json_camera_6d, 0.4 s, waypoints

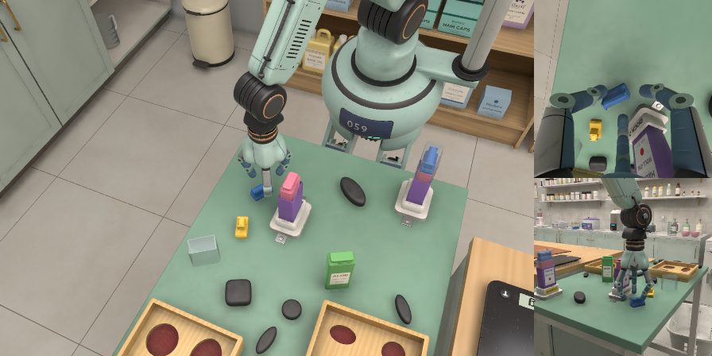R -2 -1 1013, 4 59 81, 90 33 -29, 53, tips 0 -34 147, 30 18 147, -30 17 146. Camera 1678, -4 -60 -80
{"arm": {"position": [-0.002, -0.001, 1.013], "rotation": [0.434, -0.738, 0.516, 0.900, 0.327, -0.288], "gripper": 0.053, "thumb": [0.000, -0.034, 0.147], "index": [0.030, 0.018, 0.147], "middle": [-0.030, 0.017, 0.146]}}

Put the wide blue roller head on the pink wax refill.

{"arm": {"position": [0.001, 0.010, 1.025], "rotation": [0.441, -0.731, 0.521, 0.896, 0.331, -0.295], "gripper": 0.016, "thumb": [0.000, -0.013, 0.147], "index": [0.012, 0.007, 0.147], "middle": [-0.013, 0.007, 0.146]}}
